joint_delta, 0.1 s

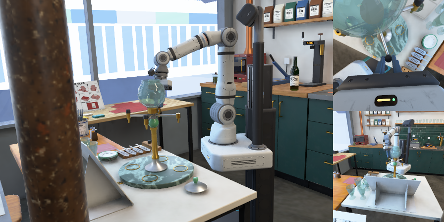R joints -13 -9 119 13 60 -52, 415 128 300, 13 22 -97, 87 -49 0, 19. Torso joints 398. Base. Camera 495 1560 557, -8 -98 -20, -99 9 -5

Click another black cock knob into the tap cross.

R500500498499503501519 B500500500
